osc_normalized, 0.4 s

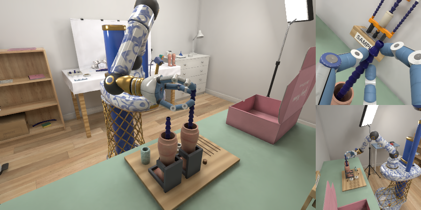R 613 -97 303, 81 58 0, 58 -81 1, 25, tips 0 -8 146, 21 16 147, -22 17 148. Base. Camera 930 -438 468, -74 53 -41, 58 82 0

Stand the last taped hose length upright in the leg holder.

[-0.002, -0.002, -0.199, 0.000, 0.000, 0.000, 0.86, 0.000, 0.000, 0.000, 0.000, 0.000, 0.000, 0.000, 0.000, 0.000, 0.000, 0.000, 0.000]
